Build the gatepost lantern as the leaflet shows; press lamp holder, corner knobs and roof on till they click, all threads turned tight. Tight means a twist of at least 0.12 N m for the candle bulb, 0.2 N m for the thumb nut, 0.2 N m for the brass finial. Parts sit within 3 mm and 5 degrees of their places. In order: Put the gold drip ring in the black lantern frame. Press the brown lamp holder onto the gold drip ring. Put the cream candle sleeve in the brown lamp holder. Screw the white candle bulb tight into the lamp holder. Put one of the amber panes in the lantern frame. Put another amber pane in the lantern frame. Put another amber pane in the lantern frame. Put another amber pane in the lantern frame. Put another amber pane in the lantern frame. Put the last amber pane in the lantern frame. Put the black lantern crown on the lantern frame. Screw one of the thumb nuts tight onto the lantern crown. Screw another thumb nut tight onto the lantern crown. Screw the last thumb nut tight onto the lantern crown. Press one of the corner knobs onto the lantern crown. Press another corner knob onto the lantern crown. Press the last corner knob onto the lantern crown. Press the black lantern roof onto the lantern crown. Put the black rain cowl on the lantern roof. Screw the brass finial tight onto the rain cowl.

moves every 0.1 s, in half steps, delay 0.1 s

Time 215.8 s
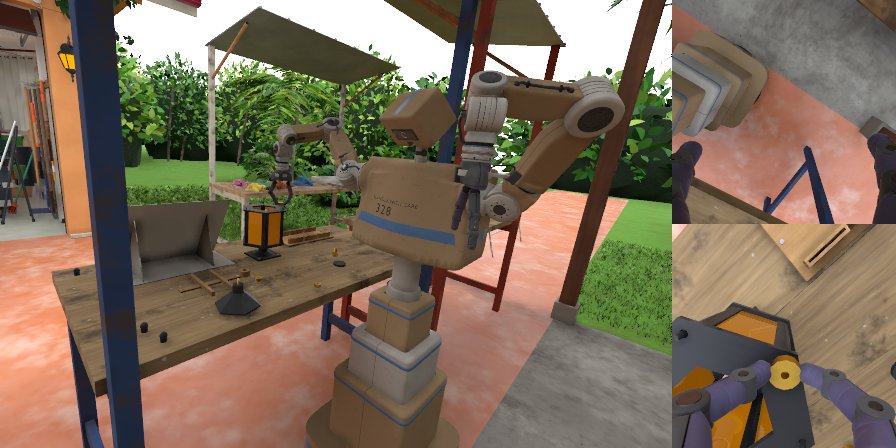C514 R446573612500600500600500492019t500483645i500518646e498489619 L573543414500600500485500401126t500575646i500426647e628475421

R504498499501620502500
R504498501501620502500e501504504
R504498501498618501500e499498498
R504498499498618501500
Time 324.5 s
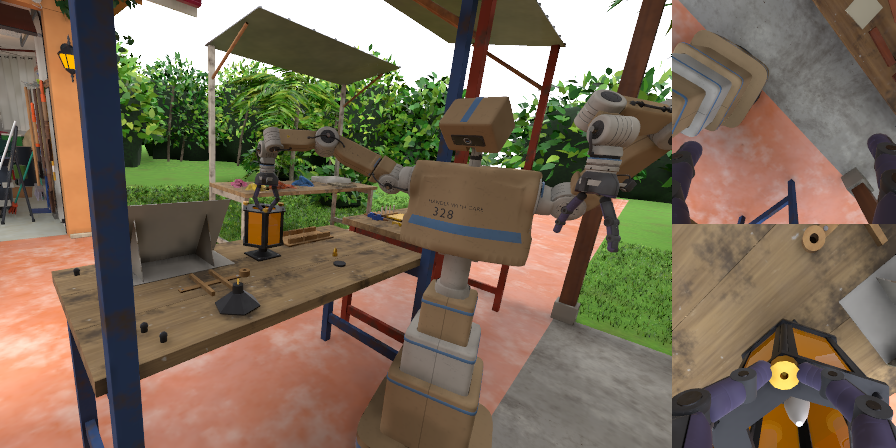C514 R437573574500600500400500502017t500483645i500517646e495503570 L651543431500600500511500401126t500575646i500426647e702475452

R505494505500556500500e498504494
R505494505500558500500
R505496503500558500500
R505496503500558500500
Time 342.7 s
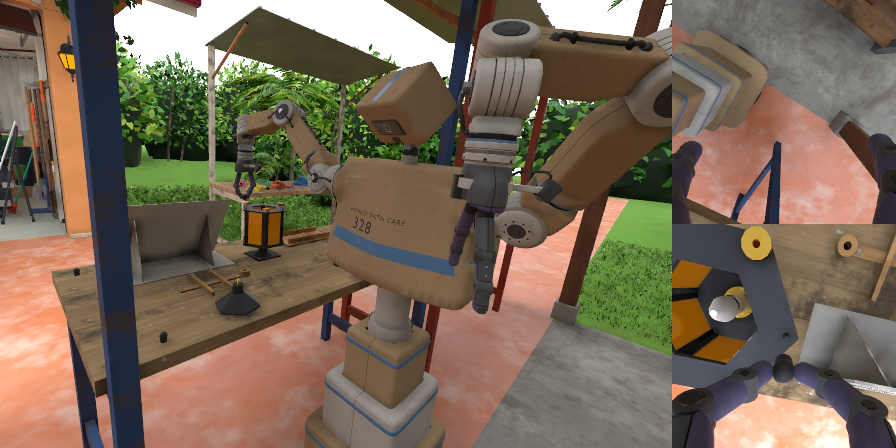C514 R413564582500600500445500417014t500484646i500515647e462484545 L550543353500600500485500401126t500575646i500426647e605475359

hold
R502498499
hold
R507506496500502500500
R517520487502504499500
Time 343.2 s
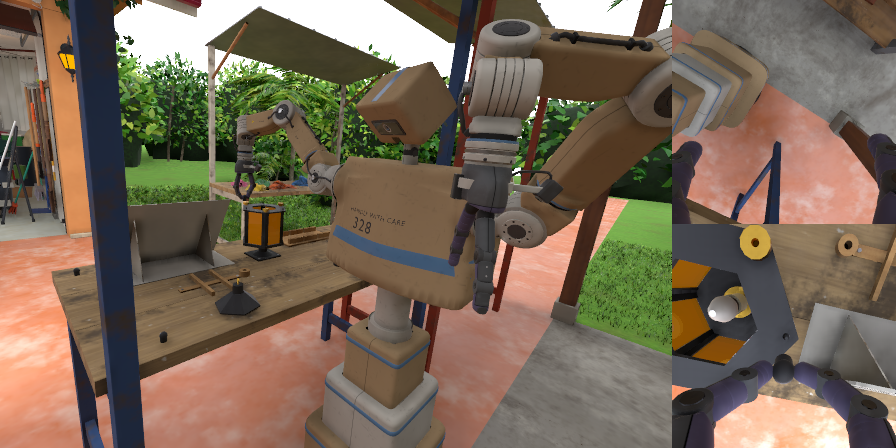C514 R413564582500600501445500417014t500484646i500515647e462485545 L550543353500600500485500401126t500575646i500426647e605475359

R519528485502504499500
R512528491
R505520497
hold
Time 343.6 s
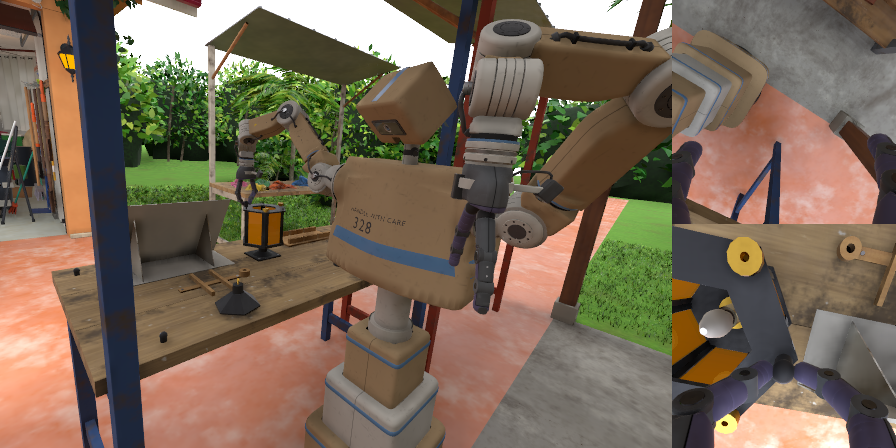C514 R415570580500600501443501418014t500484646i500515647e464485547 L551543353500600500485500401126t500575646i500426647e605475359

hold
hold
hold
hold
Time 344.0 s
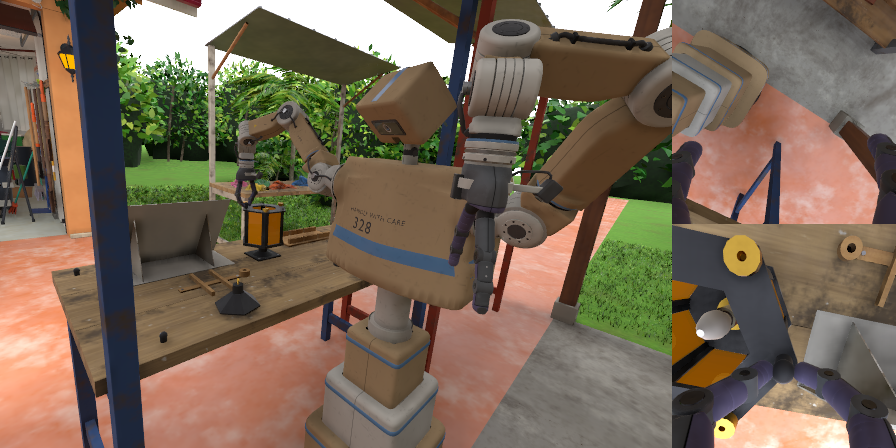C514 R415571580500600501443501418014t500484646i500515647e464485548 L550543353500600500485500401126t500575646i500426647e605475359

R502498501
R504498501
R504498501
hold
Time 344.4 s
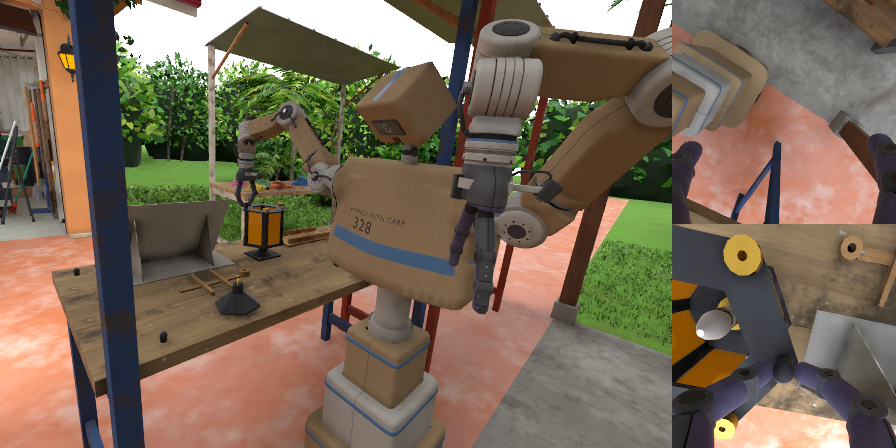C514 R415571580500600501443501418014t500484646i500515647e464485548 L550543353500600500485500401126t500575646i500426647e605475359

hold
R504502499t500513495i500481492
R504508499t500522489i500468482
R502512501t500529484i500460473
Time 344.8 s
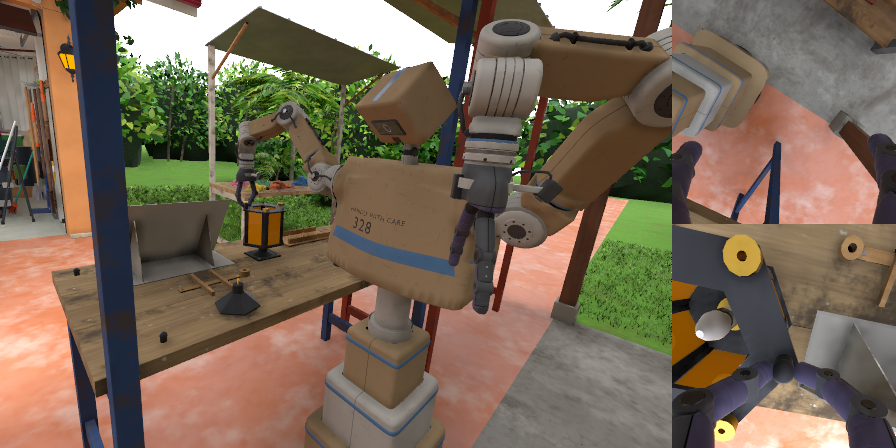C514 R415572580501600501443501418013t500484646i500514646e464485548 L550543353500600500485500401126t500575646i500426647e605475359

R502512501i500460474
R502512501
R502514501
hold
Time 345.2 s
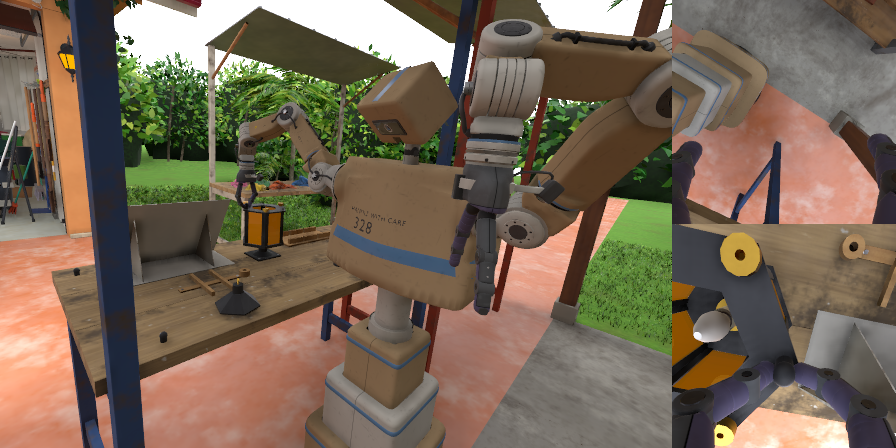C514 R415573580500600502443501418011t500486645i500513645e464486549 L551543352500600500485500401126t500575646i500426647e605475359

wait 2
R502504501
R502496499
R502494501
R502492501
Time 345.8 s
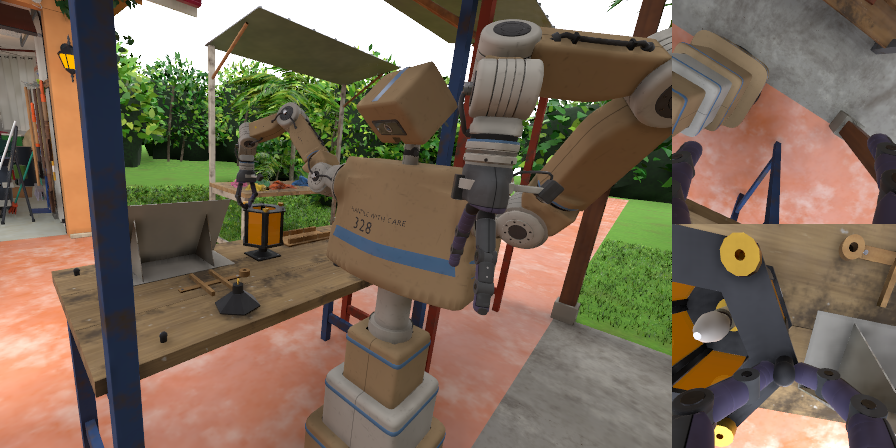C514 R415573580500600501443501418011t500486645i500513645e464486549 L550543353500600500485500401126t500575646i500426647e605475359

hold
R502492499
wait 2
R504496499
hold
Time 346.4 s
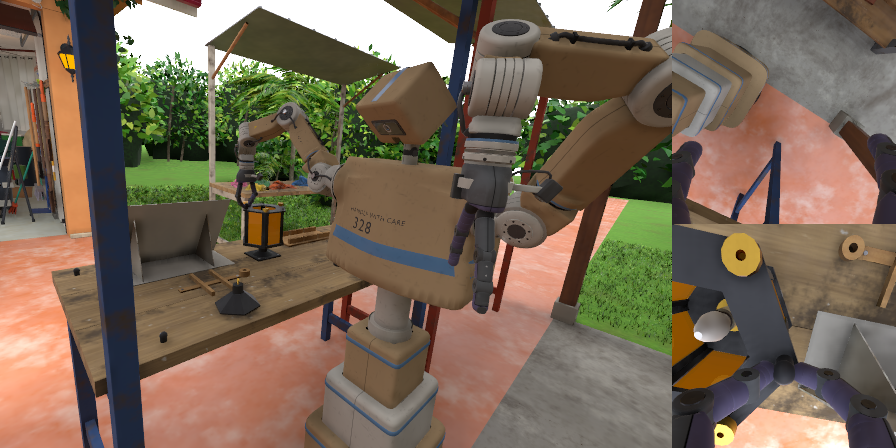C514 R415573580501600501443502418011t500486645i500514646e464486548 L550543353500600500485500401126t500575646i500426647e605475359

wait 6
Rt500520491i500470484
Rt500506498i500490497
Rt500499500i500501500
Rt500497500i500503500
Rt500495500i500506500
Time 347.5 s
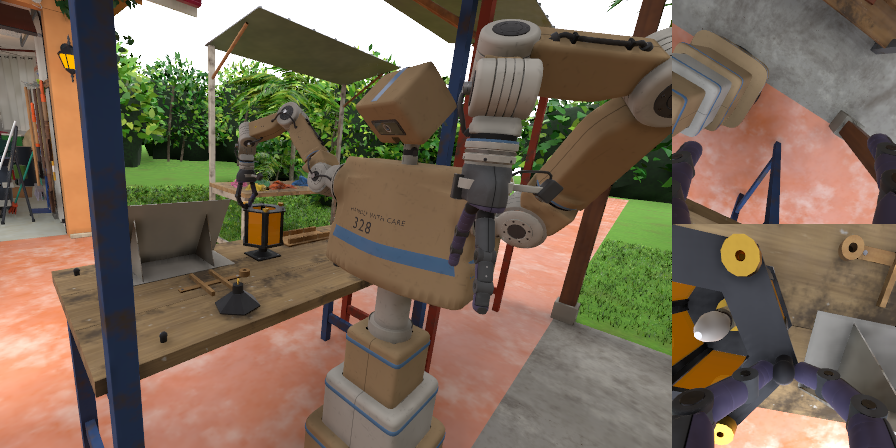C514 R415573580500600501443501418014t500484646i500515647e465486548 L550543353500600500485500401126t500575646i500426647e605475359

Rt500494500i500507500
Rt500496500i500505500
hold
R502492501
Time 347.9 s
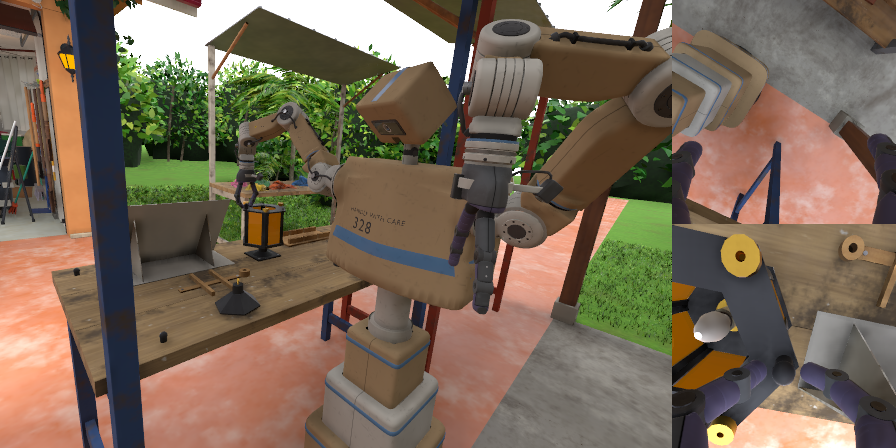C514 R415573580500600501443501418027t500478646i500521647e465486548 L550543353500600500485500401126t500575646i500426647e605475359

R502470501
R503446503500502500500
R504432509501506502500
R506432521503510505500
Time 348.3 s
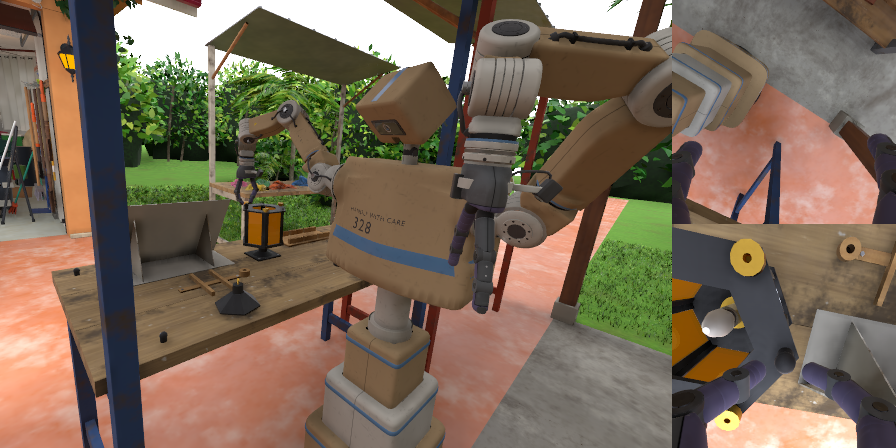C514 R415567580501600501442502418028t500477646i500522646e465484546 L550543353500600500485500401126t500575646i500426647e605475359

R511450541506514507500
R512476553506520509500
R510496555506522509500
R509506551508520508500
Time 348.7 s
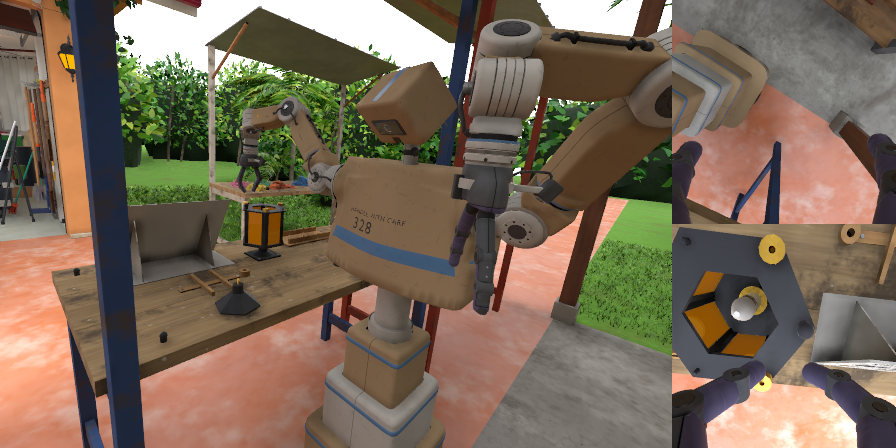C514 R416557588496600505434501425028t500477646i500522646e466482546 L550543353500600500485500401126t500575646i500426647e605475359

R508508537508516506500
R508506523505512505500
R507502513
R505500503502502501500
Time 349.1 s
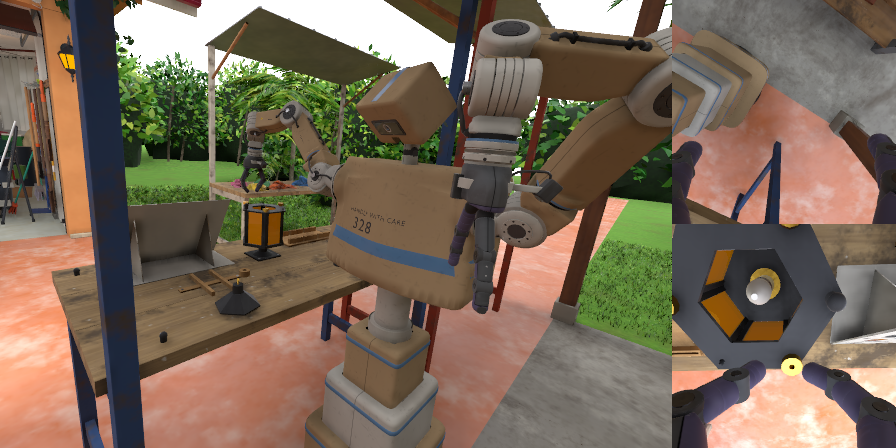C514 R417559597492599510425501434028t500477646i500522646e468484549 L550543353500600500485500401126t500575646i500426647e605475359

R502498499
hold
B500499501
B503496508
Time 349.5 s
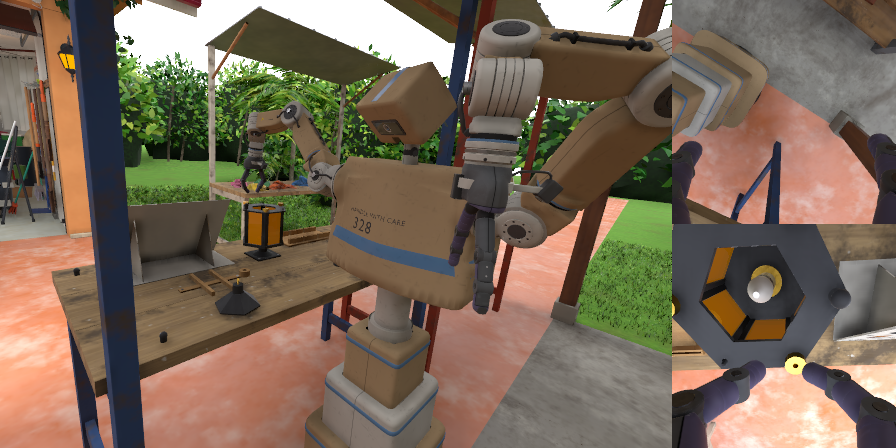C514 R417559597492599511424501435028t500477646i500522646e468484550 L550543353500600500485500401126t500575646i500426647e605475359

B509489520
B515482533
B521475546
B526470556
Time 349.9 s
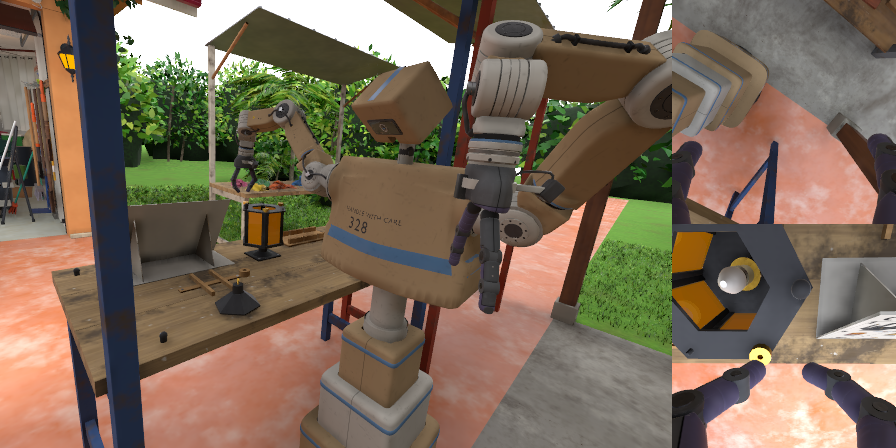C514 R405559590491599511428501430028t500477646i500522646e457485545 L552543353499600500490500400126t500575646i500426647e605475362

B529466564
R502496499 B532463570
B535461575
B535460576
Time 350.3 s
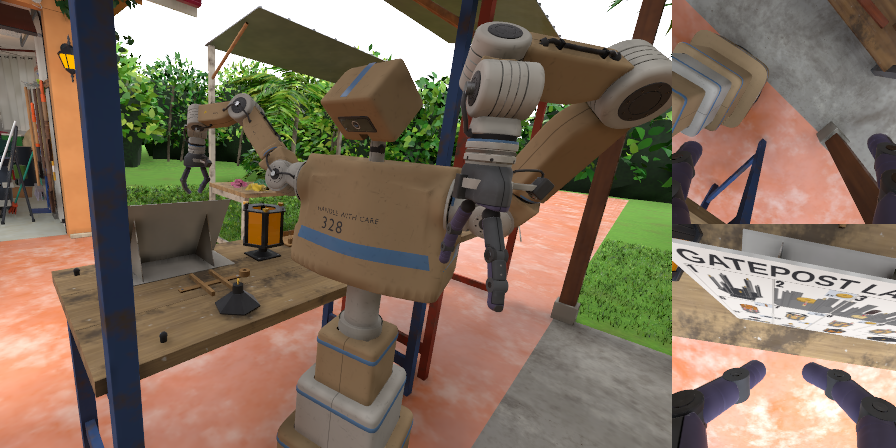C514 R363559560489599509443501418028t500477646i500522646e424485526 L552543355500600500509500400126t500575646i500426647e603475374

B534461573
B532464569
B529467563
B524471553
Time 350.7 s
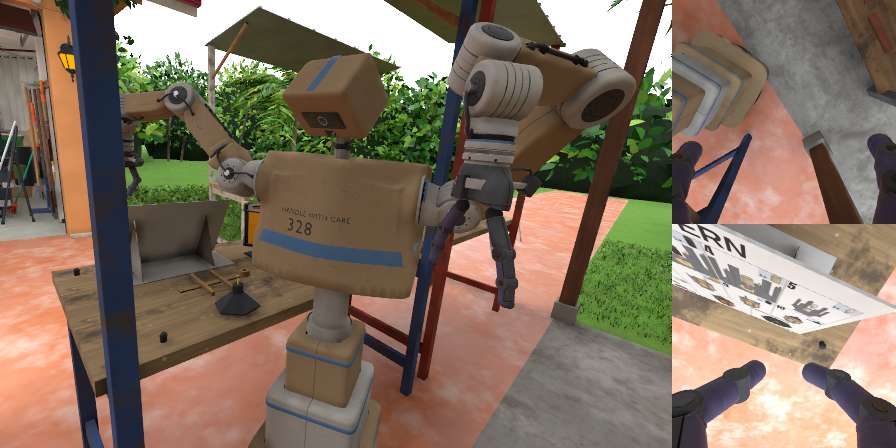C514 R323560515488599506462501408028t500477646i500522646e390484496 L552543357500600500531500405126t500575646i500426647e598476387

B520477543
B514484530
B507491516
hold
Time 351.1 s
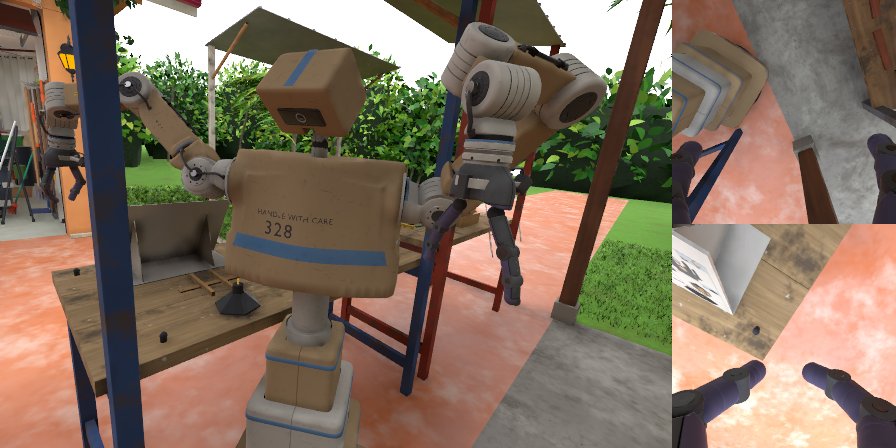C514 R304560485487599505474501403028t500477646i500522646e374484474 L552543358500600500543500410126t500575646i500426647e595476394

hold
hold
hold
hold
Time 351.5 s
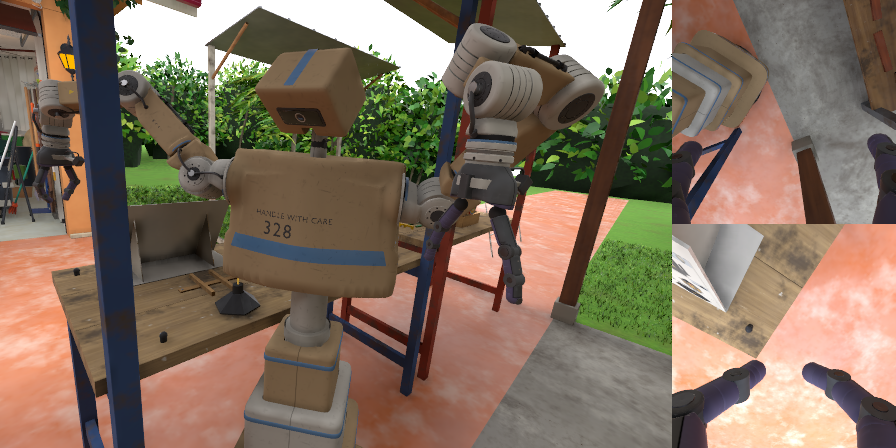C514 R304559483487599504475501403028t500477646i500522646e373484473 L553543359500600500544500410126t500575646i500426647e594475394

hold
hold
hold
hold
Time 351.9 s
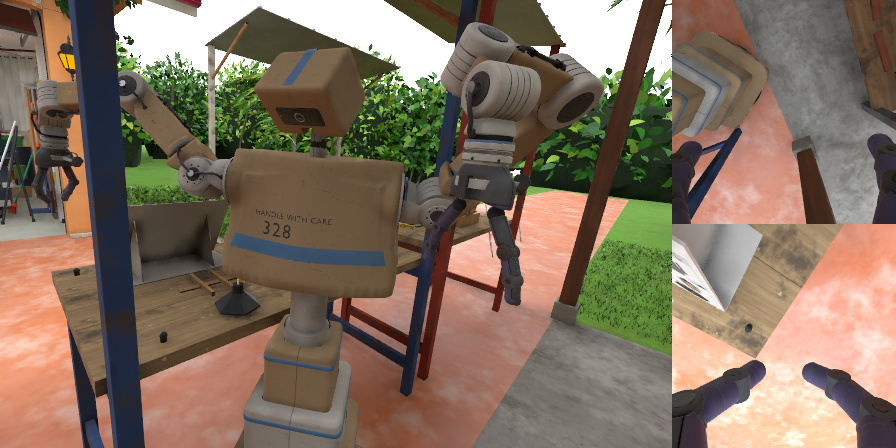C514 R304559483487599505475501403028t500477646i500522646e372484473 L552543358500600500544500410126t500575646i500426647e594475394

hold
R495510514501502502500
R491526527501508504500
R484556541503524510500
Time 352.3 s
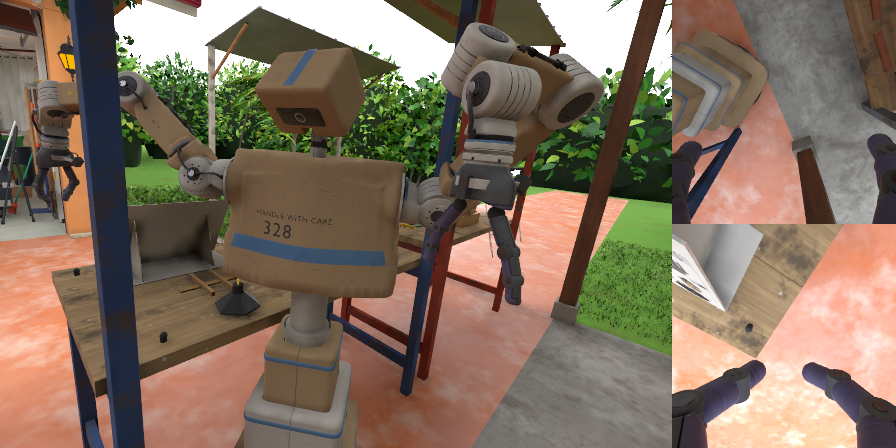C514 R303560484486599505475501403028t500477646i500522646e372485473 L552543358500600500544500410126t500575646i500426647e594475394

R478580549506540517500
R475598554510550522500
R475602554514554523500
R475606554516558521500
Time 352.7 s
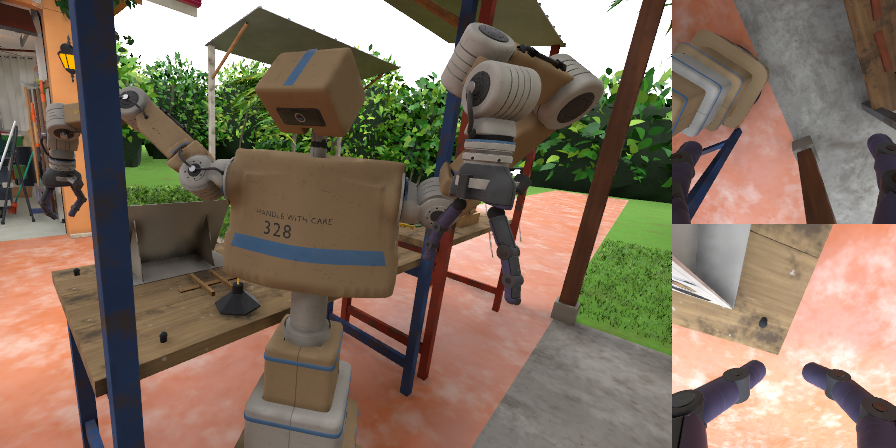C514 R298577494479597513450501413028t500477646i500522646e368495481 L552543358500600500544500410126t500575646i500426647e594475394

R474608552518558520500
R479600545519552518500
R482592536519546516500
R488580526515534511500
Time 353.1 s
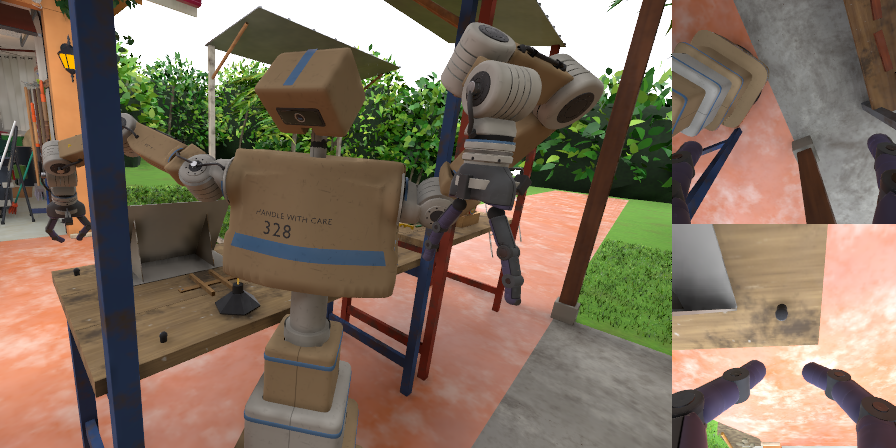C514 R292600505476591534420501440028t500477646i500522646e360513480 L552543358500600500544500410126t500575646i500426647e594475394

R492564517510522508500
R498546509505512505500
R501530504
R502514501
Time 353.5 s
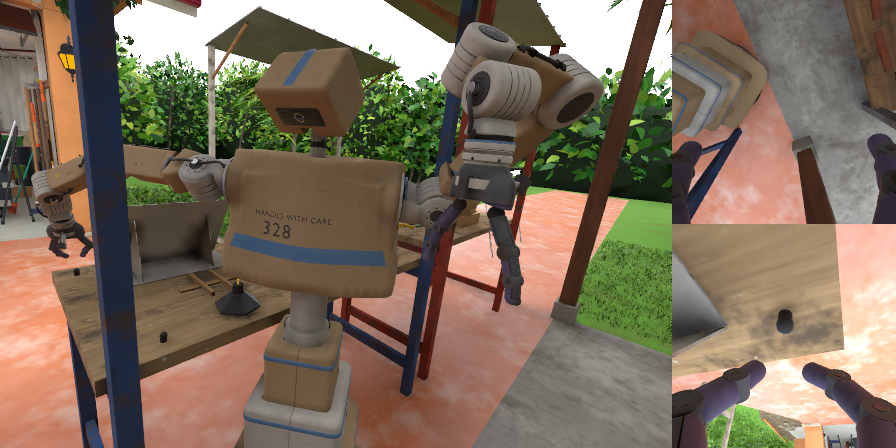C514 R290615509479587544410500456028t500477646i500522646e354527472 L552543358500600500544500410126t500575646i500426647e594476394

hold
hold
hold
hold
R502514501
